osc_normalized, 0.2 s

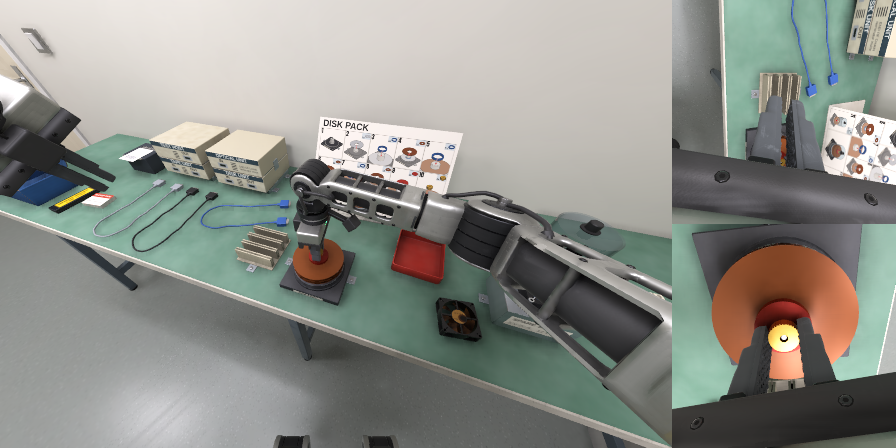R 461 45 90, 0 0 -100, -98 19 0, 24. L 399 351 344, 48 0 -88, 80 -42 44, 6. Base. Head 0 46. Camera 121 0 534, 70 0 -72, 0 -100 0

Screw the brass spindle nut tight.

[-0.003, 0.000, 0.000, 0.000, 0.002, -0.005, 0.27, 0.000, 0.000, 0.000, 0.000, 0.000, 0.000, 0.85, 0.000, 0.000, 0.000, 0.000, 0.000]
